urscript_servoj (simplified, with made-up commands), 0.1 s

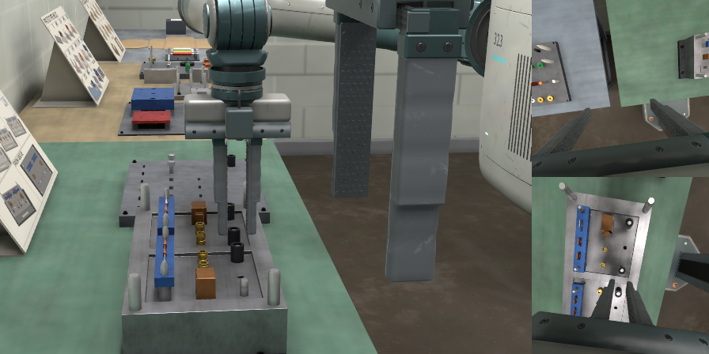R joints 95 17 -89 113 -85 90 6, 488 9 86, 0 1 -100, -100 1 0, 25. L joints 127 76 -96 108 -72 115 -145, 446 505 277, 0 0 -100, 0 -100 0, 128. Torso joints 663. Base. Camera 570 937 435, -12 -95 -29, -99 12 1
right: servoj([1.6533, 0.2982, -1.5573, 1.9743, -1.4863, 1.5662, 0.1134])
right: rq_move(205)
left: servoj([2.2157, 1.3311, -1.6779, 1.8767, -1.2516, 2.0146, -2.5316])
left: rq_move(0)
set_torso([0.663])
set_base([0.000, 0.000, 0.0000])

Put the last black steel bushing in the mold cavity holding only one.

right: servoj([1.6956, 0.4432, -1.5145, 2.0661, -1.4198, 1.6066, 0.0665])
set_base([0.000, 0.000, -0.0001])
